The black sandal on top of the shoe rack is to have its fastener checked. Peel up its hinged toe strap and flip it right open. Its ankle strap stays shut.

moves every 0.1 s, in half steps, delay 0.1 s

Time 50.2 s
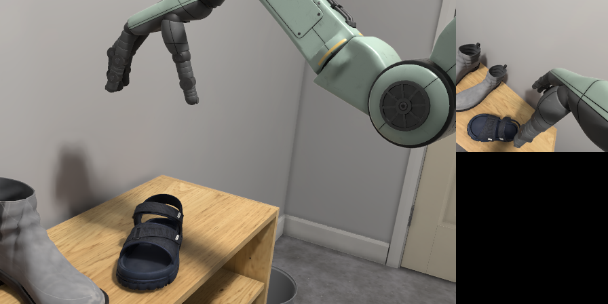C518 R471541456500600500405500530115t519487648i527625649m505626650r484626645e559527404

hold
Rm500498500
Ri497500500m500477498r500488501
Ri495500500m501448482r500451492
Ri493500499m502437455r502430465
Rm502455450r503442438
Rm502481466r503474446
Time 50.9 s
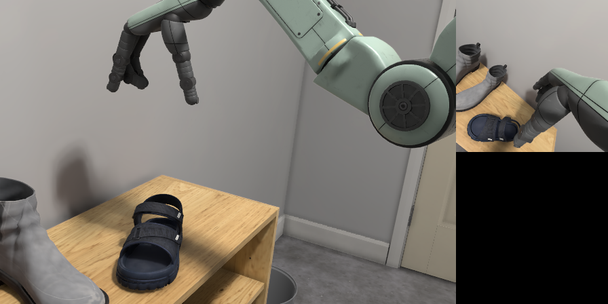C518 R471541456500600500405500530086t519487647i521622649m506562617r484561622e559527404

R500500500m501496487
Rm500499493r500500492
Ri500501500m500500494
R506506500502500506500t500503501i500497500
R518518497505500513500t500507501i500493500
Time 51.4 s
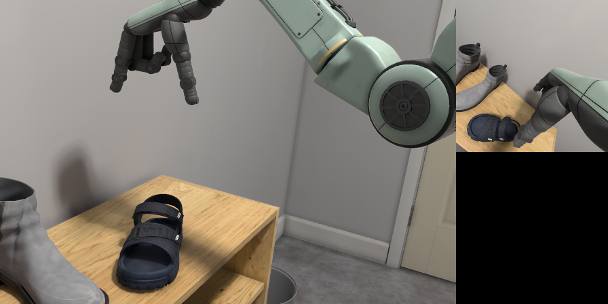C518 R471541456499600500405499530081t520487648i520621650m508553590r486548580e560528404

R530532495506500519500t500510501i500491500
R540542493508500525500t500511500i500495500
R549552493509502529500t500506500i500495500
R553560492511502532500t500506501i500491501m500500499r500500498
R555568491511500532500t500501500i500498500m500499500r500500499
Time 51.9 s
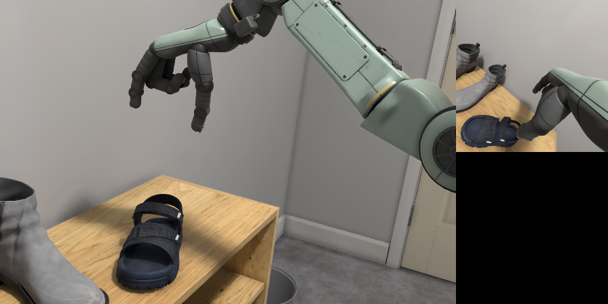C518 R481552455477597508408476530062t520500649i520610650m508553589r486548580e582540389

R556576491510500535500t500502500i500499500m500500501
R552576490509502533500t500510500i500492500m500500498r500501498
R545572493508502527500t500499500i500501500m500501500r500500501
R536566494508500525500t500499500
R528562495506500521500m500500501
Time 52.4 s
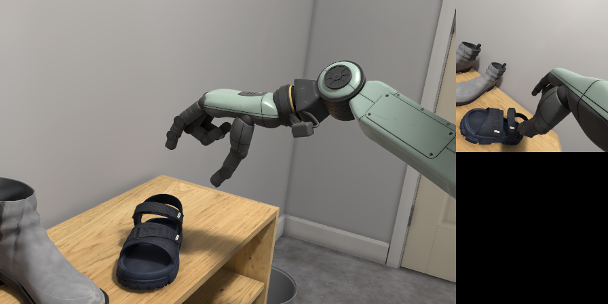C518 R493571452450585517419448527055t520505649i520605651m508553589r487548579e601545371

R520558496507502519500
R515556494507502517500
R507552495504500516500
R497550497504500516500
R489546500506500515500
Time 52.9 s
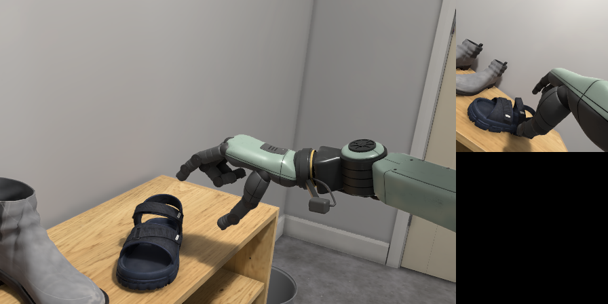C518 R497586451436574521430433524058t520504649i520608650m508553589r487548580e603545368

R483538500505500513500
R481524501504502509500
R489512500502502506500
hold
hold
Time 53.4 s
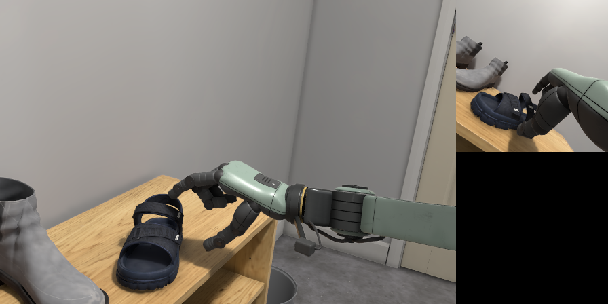C518 R493593452430567525437426522058t520504649i520608650m508553589r487548580e601545372

hold
R485502500
R470506499
R466508501
R470508499
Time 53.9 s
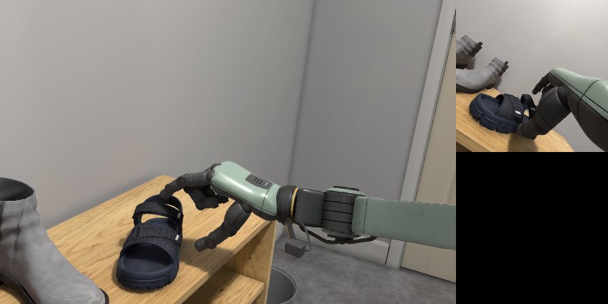C518 R488595452430567525437426522058t520504649i520608650m508553589r487548580e598545375

R474506500
R480506499
R487504501499500496500t500503500i500496500
R493504503497500493500t500507500i500493500
R496502501497500493500t500510500i500490500
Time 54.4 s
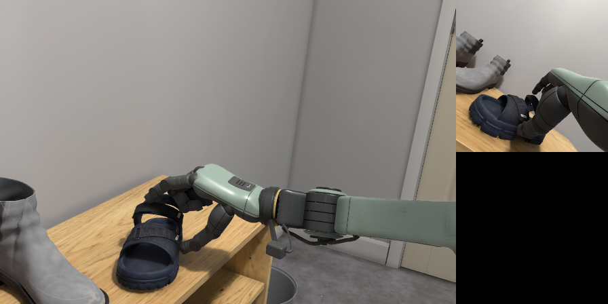C518 R483596452432569524435428523053t520507649i520605650m508553589r487548580e595544377

R498502501t500509500i500502500
R500502500499500496500t500500499i500498500
Rt500503500i500491500m500500498r500501497
R497498499498500494500t500507500i501484500m500500496r500500496
R499498498497502493500t500510500
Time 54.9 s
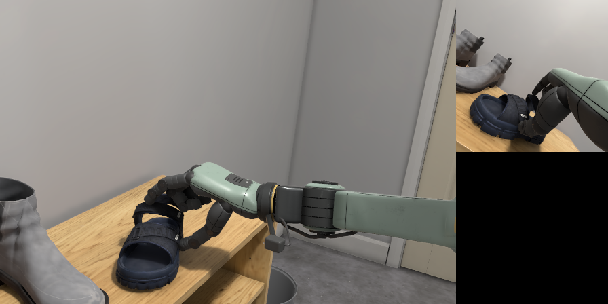C518 R483596452435572523432431524050t519509649i519603650m508553587r486549577e596544377

R499498498496502489500t501513500i501485500m500500496r500500497
R499496498494504485500m500500496r500500497
R499494498494504485500m500500496r500500497
R499494498496504484500m500500496r500501497
R497496499494504485500t501511499i501486499m500500496r500501497
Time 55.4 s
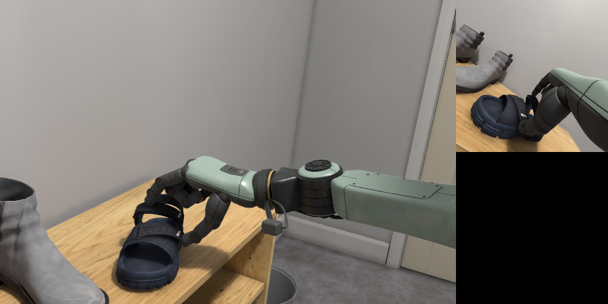C518 R483594451444580522425440529046t520512649i519601650m508553581r487549573e597544375

R497496499495504487500i501487499r500500497
R500496500496504491500t500504500i500494500m500500501r500499500
R502498499t500499500i500501500r500499502
Rt500498500m500500502
R500500500i500501500
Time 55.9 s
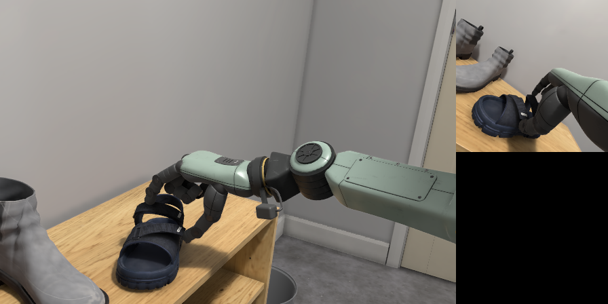C518 R483593451450584521422446532047t520512649i519603650m508553580r487548572e597544375

Rt500498500i500501500
Rt500497500i500502500
Ri500502500
hold
R497502503502500506500t500499500m500500501
R494504507505500513500t500498500m500500505r500500504
R494502507506500515500m500500506r500500505
R497496503507500517500m500500506r500500505
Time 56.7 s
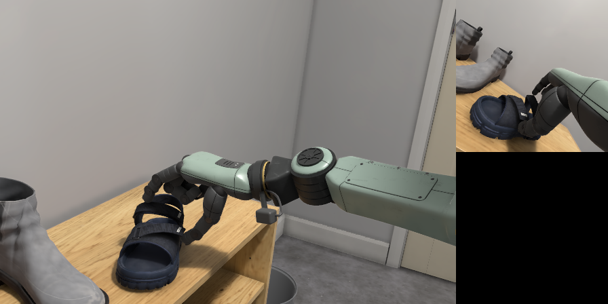C518 R482594452445580523426441531052t519508649i519605650m508553584r487548575e596544375

R501488497507500517500t500499500m500500504r500500503
R506484493507500517500
R507478491507500517500
R504472490506500515500
R502464488505500513500
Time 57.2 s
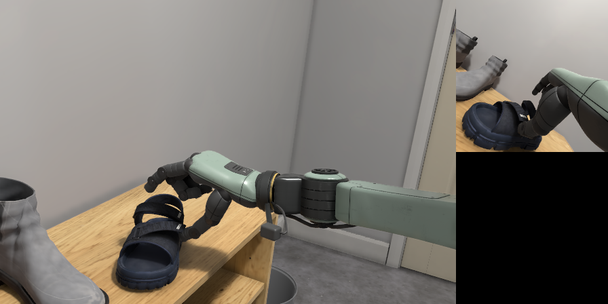C518 R483589451434570527436428527053t519507649i519605650m508553589r487548579e599545373

R499462487504500511500
R494460485505500513500
R488460485506500515500
R481460486506500515500
R476464488505500513500
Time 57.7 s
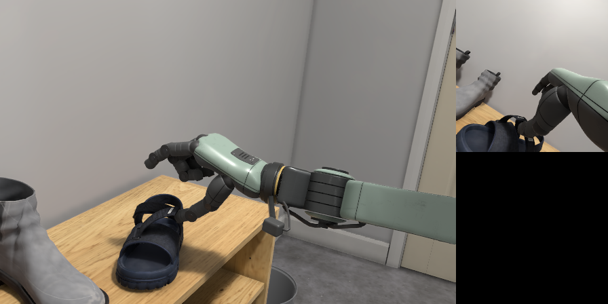C518 R481578447426559531445419523054t519506649i519605650m508553589r487548579e601545370

R471470488505500513500
R470476490505500513500
R469480493505500513500
R468486495505500513500
R470494495504500511500
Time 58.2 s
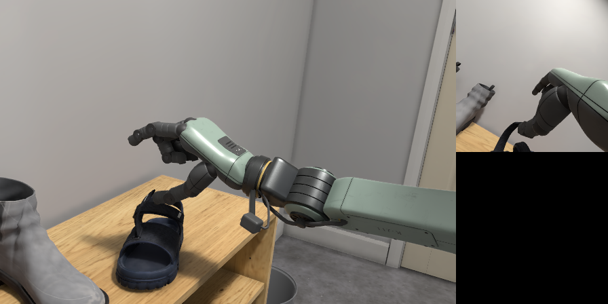C518 R472570445419548534456412519054t519506649i519605650m508553589r487548579e597545373

R475496497503500507500
R480500497502498506500
R485500500502498506500
R491500499501500504500
R496500500
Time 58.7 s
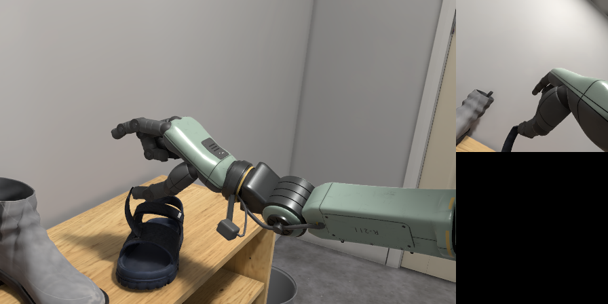C518 R466569444416541535462409516054t519506649i519605650m508553589r487548579e592544376

R498500501
hold
hold
R513498499499500498500t500499500i500502500
R527494498499500496500t500495500i500505500r500500501
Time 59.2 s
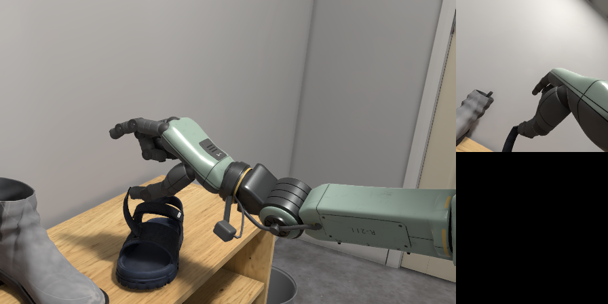C518 R467569444416542535461409516054t519506649i519606650m508553589r487548579e593544376

R543482496497500493500t500491500i500508500
R554474496496500491500t500490500i500510500
R554470496497500493500t500490500i500511500m500500501
R548468496497500493500t500490499i500510499
R542468498497500493500t500492498i500507498
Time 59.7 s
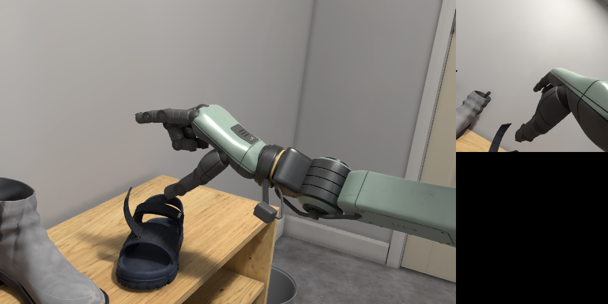C518 R480562443420549534455413519077t519491649i519621650m508553590r487548580e605545367

R542466498497500493500t500496499
R542464498497500493500
R538464498498500494500
R531470496496500495500
R525476499
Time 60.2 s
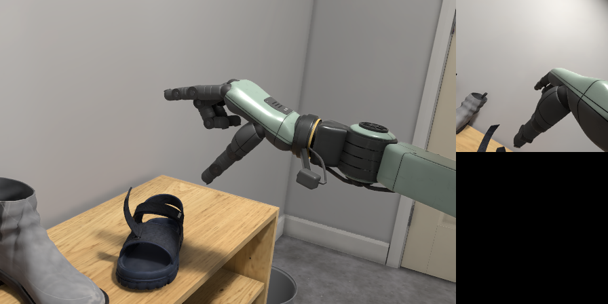C518 R491553442423555532449417521083t519487647i519625648m508553590r487548580e611544360

R513486499499500498500
hold
R500500500
hold
hold
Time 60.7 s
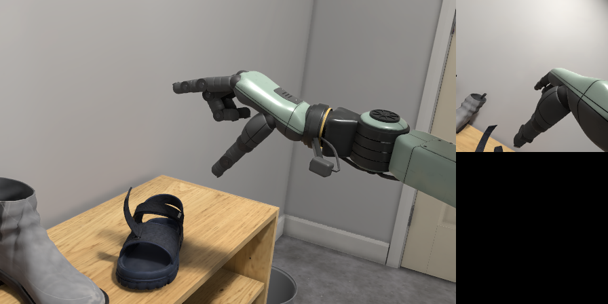C518 R493552442423556532448417522083t519487647i519625648m508553590r487548580e612544358

hold
hold
hold
hold
hold
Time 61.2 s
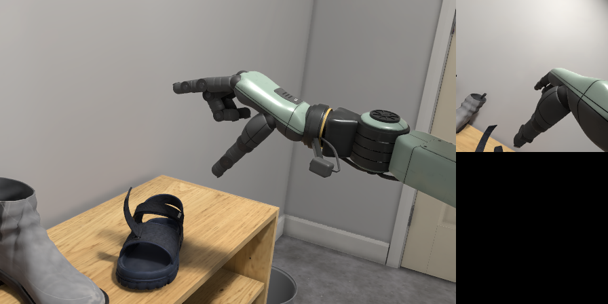C518 R493552442423556532448417522083t519487647i519625648m508553590r487548580e612544358

done
